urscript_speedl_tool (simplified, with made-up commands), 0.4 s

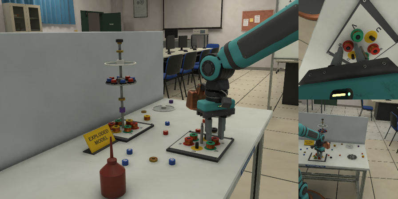R 205 326 835, 0 100 0, -94 0 -34, 34. Camera 358, 0 23 97, 100 2 0

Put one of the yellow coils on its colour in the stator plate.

speedl(in_tool([-0.109, 0.005, -0.087, 0.00, -0.01, 0.09]), a=5)
rq_move(176)
